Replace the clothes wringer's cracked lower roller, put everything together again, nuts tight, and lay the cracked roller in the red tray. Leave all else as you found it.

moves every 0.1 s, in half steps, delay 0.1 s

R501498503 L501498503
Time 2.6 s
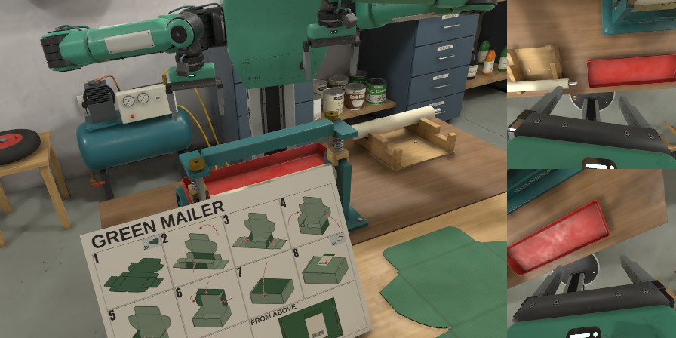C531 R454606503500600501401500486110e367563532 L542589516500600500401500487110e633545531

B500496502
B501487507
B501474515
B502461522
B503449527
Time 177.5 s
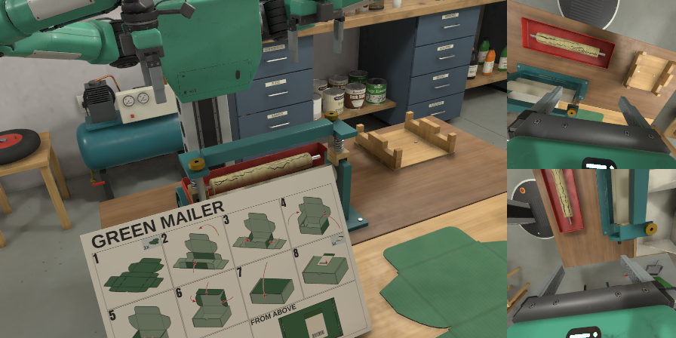C531 R440572460499600500542500409110e351537476 L530571500501600499589500546110e597535562

R481498533 L499500504
R492500514502496501500
hold
L501498503
hold
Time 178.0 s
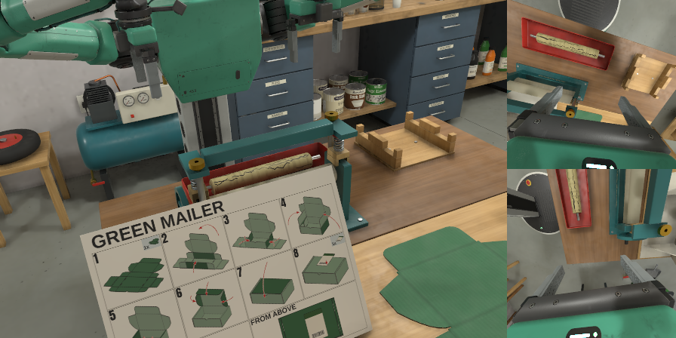C531 R437571464499600501546501411110e348538477 L530571500501600499589500546110e597535563

hold
hold
hold
hold
hold
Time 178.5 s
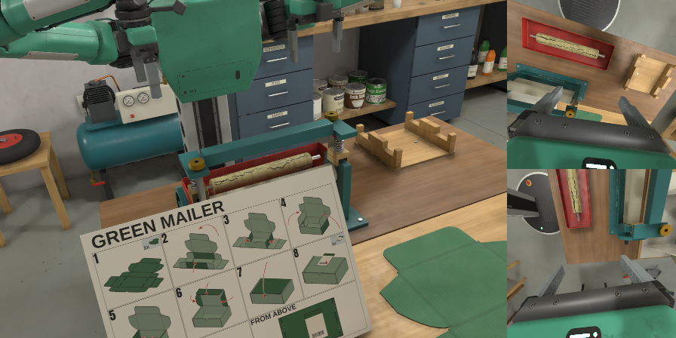C531 R437571464499600501546501411110e348538477 L530571500501600499589500546110e597535563

hold
hold
hold
hold
hold
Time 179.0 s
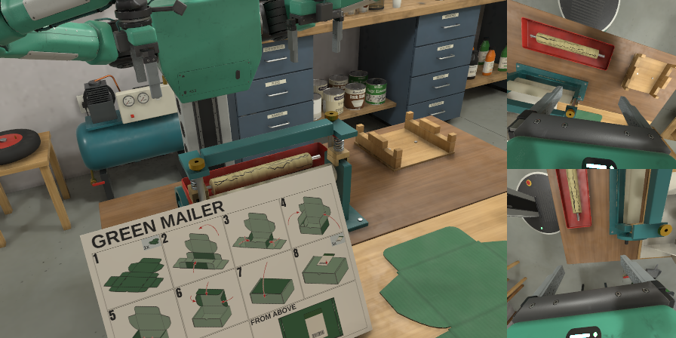C531 R437571464499600501546501411110e348538477 L530571500501600499589500546110e597535563

done
